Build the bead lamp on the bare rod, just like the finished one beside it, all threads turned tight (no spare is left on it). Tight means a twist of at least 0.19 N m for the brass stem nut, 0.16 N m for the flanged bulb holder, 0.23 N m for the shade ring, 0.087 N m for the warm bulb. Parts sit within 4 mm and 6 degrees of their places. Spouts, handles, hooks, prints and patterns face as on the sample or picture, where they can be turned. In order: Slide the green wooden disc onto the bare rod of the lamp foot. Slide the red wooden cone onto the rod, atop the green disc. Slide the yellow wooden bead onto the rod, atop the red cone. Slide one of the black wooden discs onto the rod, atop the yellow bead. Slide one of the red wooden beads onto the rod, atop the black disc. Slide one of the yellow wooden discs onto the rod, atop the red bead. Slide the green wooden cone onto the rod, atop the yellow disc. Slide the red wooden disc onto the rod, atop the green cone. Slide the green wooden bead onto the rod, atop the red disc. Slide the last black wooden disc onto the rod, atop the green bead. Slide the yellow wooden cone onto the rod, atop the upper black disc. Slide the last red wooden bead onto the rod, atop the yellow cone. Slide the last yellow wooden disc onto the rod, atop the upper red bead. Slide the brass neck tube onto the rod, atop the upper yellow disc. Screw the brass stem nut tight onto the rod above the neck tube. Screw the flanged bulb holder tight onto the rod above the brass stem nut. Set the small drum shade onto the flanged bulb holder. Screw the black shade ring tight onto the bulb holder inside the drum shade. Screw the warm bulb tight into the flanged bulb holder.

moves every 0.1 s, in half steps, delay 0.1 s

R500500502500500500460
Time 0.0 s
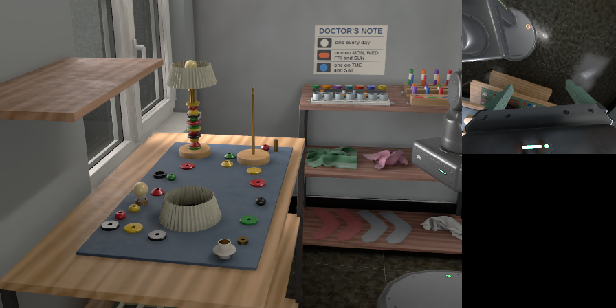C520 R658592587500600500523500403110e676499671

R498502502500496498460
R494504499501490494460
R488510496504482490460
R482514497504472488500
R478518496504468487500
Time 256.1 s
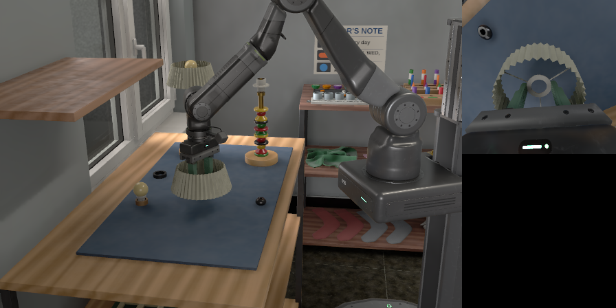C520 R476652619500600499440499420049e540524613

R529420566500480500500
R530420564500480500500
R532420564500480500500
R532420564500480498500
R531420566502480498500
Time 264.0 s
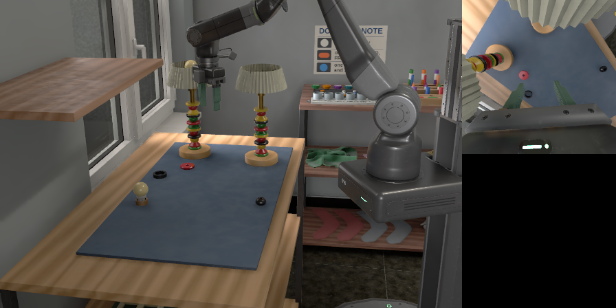C520 R477627684501600499564499423061e546521643

R466598486502478502500
R464594488500476502500
R458592487500474502500
R445586487500472502500
R436578485500468500500
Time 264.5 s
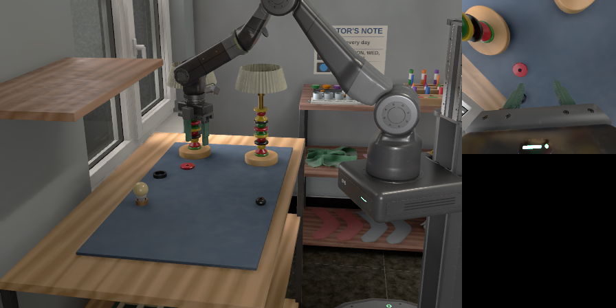C520 R463656680500600500583499444061e529538645

R424564481500466500500
R416548480500468502500
R416528480502470502500
R424512483502474502500
R443502486500484502500
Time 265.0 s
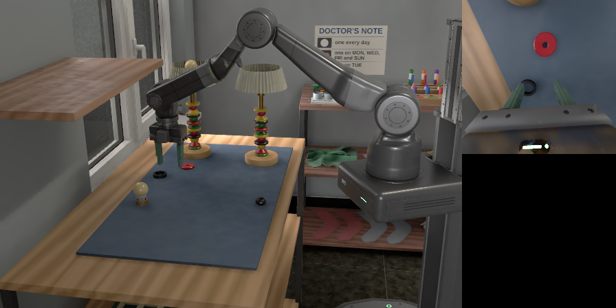C520 R443665676501600500595500467061e514558643

R467498492500490502500
R487496496
hold
hold
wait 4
R502496500
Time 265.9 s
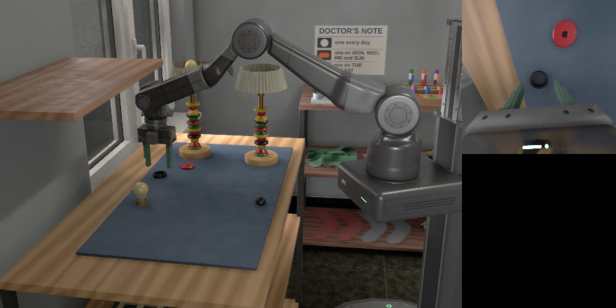C520 R438665675500600500596500472061e512561642

hold
hold
hold
R502516500
R504534501
R504536501
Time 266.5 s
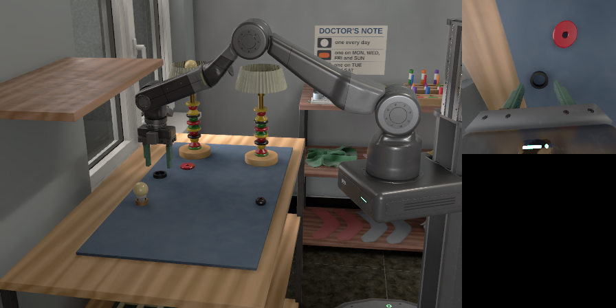C520 R438669675500600500596500472061e511563643

R502524500500500500500
R502512498
hold
hold
R502498500500500500476
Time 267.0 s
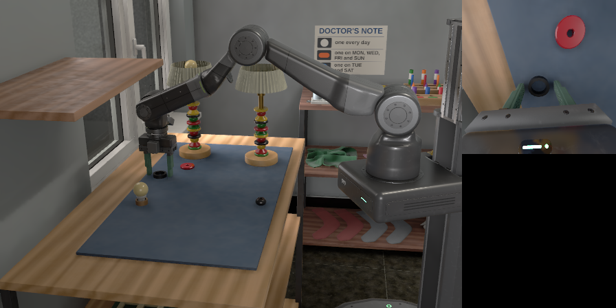C520 R438673675500600500596500472061e510566643

hold
hold
hold
hold
hold
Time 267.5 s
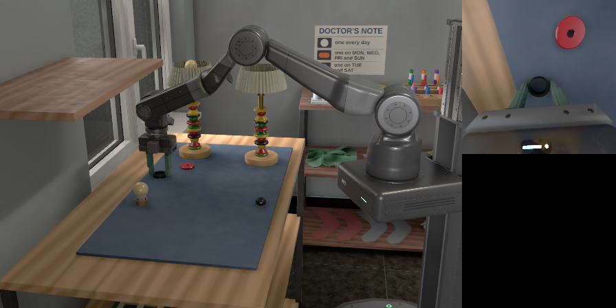C520 R438673675500600500596500472043e510566643

hold
hold
R517492497500492500492
R536486494500484500500
R562472490500478502500
R587460486500474500500
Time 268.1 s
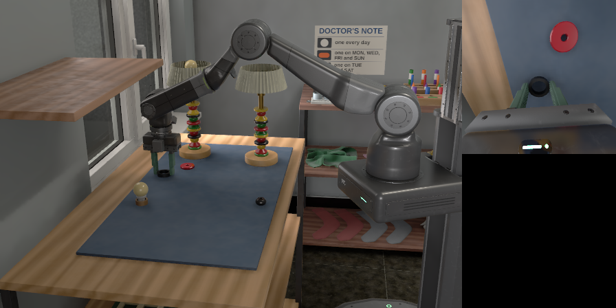C520 R446670674500600500598500482042e514557642

R595444488500474500500
R591434489500474500500
R583424490500474498500
R575416490500474498500
R568408495500474498500
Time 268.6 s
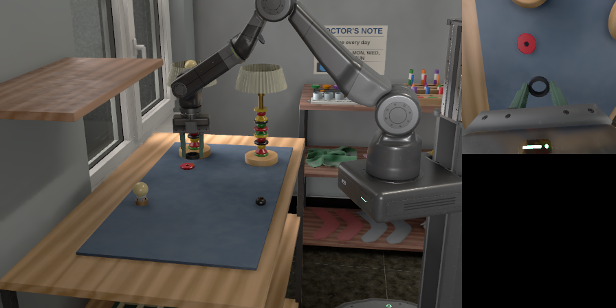C520 R471649672500600500600500510042e532532640

R559404498500474500500
R551400500500476500500
R546398506500478498500
R543396511500476498500
R538396515500476500500
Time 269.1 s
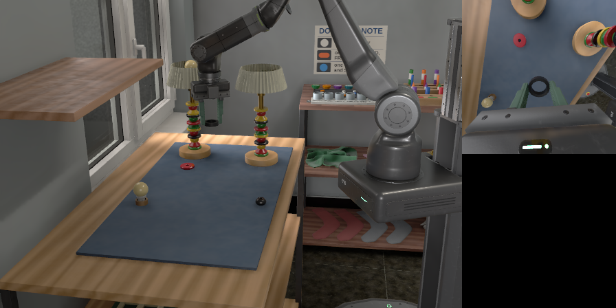C520 R483624673500600500595500531042e552516637

R537394519500478500500
R536396524500478498500
R539402533500478498500
R544408540500478500500
R554420552500478500500
